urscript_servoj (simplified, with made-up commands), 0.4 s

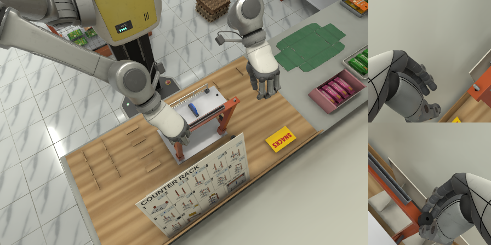R joints 134 54 -135 121 69 -29 86, 645 -114 1134, 0 0 -100, 96 29 0, 20, tips 15 32 134, 26 69 136, 7 68 135, -11 47 60. L joints 118 69 -121 126 40 -49 93, 673 181 1152, 30 9 -95, -94 23 -27, 24, tips 15 -30 134, 25 -70 135, 7 -70 136, -12 -71 132. Torso joints 733. Base. Camera 832 -191 1701, -33 19 -92, 54 84 -2
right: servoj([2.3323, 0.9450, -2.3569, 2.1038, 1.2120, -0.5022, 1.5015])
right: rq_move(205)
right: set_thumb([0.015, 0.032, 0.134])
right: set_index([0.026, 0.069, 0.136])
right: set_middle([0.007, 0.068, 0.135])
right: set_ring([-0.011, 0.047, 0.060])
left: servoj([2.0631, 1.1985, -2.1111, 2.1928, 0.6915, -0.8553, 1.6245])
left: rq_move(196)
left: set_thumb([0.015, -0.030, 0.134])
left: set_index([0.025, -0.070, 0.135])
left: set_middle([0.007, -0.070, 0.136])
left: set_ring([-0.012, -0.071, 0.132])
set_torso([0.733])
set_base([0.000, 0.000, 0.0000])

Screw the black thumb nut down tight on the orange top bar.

right: servoj([2.2808, 0.7996, -2.1577, 2.0536, 1.4485, -1.1062, 2.1419])
right: rq_move(241)
right: set_thumb([0.016, 0.045, 0.130])
right: set_index([0.025, 0.062, 0.134])
right: set_middle([0.006, 0.063, 0.133])
right: set_ring([-0.011, 0.046, 0.060])
left: set_thumb([0.016, -0.030, 0.134])
left: set_index([0.025, -0.070, 0.136])
left: set_middle([0.007, -0.071, 0.136])
set_base([0.000, 0.000, 0.0002])
